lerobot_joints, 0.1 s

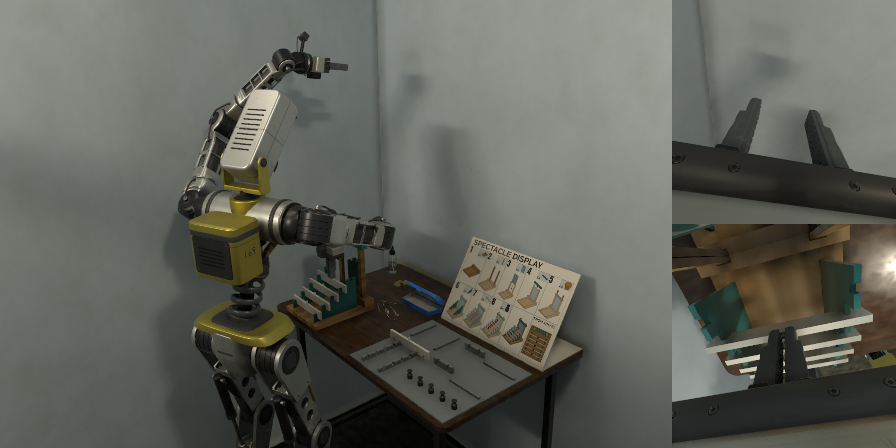R joints 68 12 -86 83 69 -87 94, 432 4 139, 0 0 -100, -39 -92 0, 5. L joints 135 12 -74 61 -105 64 37, 539 -8 848, 90 -39 -17, -39 -92 0, 48. Torso joints 456. Base. Camera -1162 -1115 1018, 78 53 -33, 55 -84 -6
{"right_j1.pos": 67.7, "right_j2.pos": 11.7, "right_j3.pos": -85.5, "right_j4.pos": 83.4, "right_j5.pos": 68.6, "right_j6.pos": -87.1, "right_j7.pos": 94.1, "right_grip.pos": 4, "left_j1.pos": 135.4, "left_j2.pos": 12.2, "left_j3.pos": -74.4, "left_j4.pos": 60.5, "left_j5.pos": -105.1, "left_j6.pos": 64.2, "left_j7.pos": 37.0, "left_grip.pos": 44, "t1.pos": 456.1, "forward.pos": 0.0, "left.pos": 0.0, "turn_left.pos": 0.0}

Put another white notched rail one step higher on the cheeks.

{"right_j1.pos": 67.7, "right_j2.pos": 11.7, "right_j3.pos": -85.5, "right_j4.pos": 83.4, "right_j5.pos": 68.6, "right_j6.pos": -87.2, "right_j7.pos": 94.2, "right_grip.pos": 0, "left_j1.pos": 135.4, "left_j2.pos": 12.1, "left_j3.pos": -74.4, "left_j4.pos": 60.5, "left_j5.pos": -105.1, "left_j6.pos": 64.2, "left_j7.pos": 37.0, "left_grip.pos": 44, "t1.pos": 456.0, "forward.pos": -0.1, "left.pos": 0.0, "turn_left.pos": 0.0}
